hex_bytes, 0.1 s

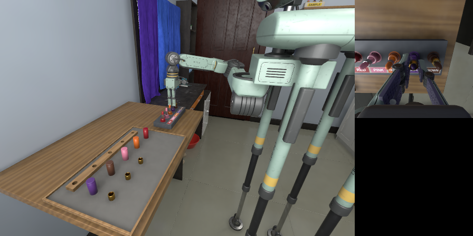R -24 337 922, 1 100 -2, 33 1 94, 16. Base. Camera 419, 0 43 90, 100 -1 0

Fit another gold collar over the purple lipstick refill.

80280081D800800800E9D800800800
